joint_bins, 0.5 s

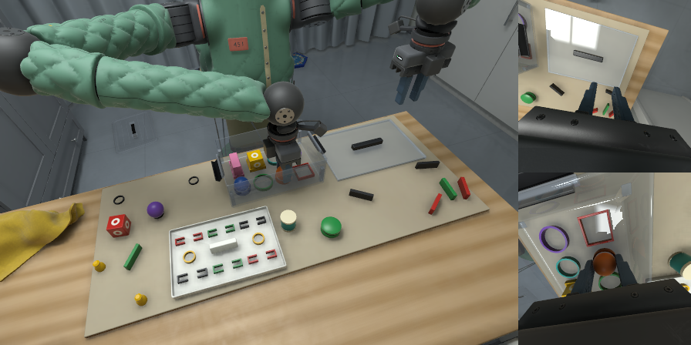R joints 108 31 -108 117 -80 75 -13, 644 -11 40, 0 0 -100, 100 9 0, 38. L joints 124 62 -110 123 108 -90 63, 613 301 182, 0 -1 -100, -8 100 -1, 28. Torso joints 444. Camera 1120 -127 587, -66 7 -74, 19 98 -8

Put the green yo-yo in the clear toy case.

134 129 130 128 135 131 126 124 128 128 128 128 128 128 128 65 128
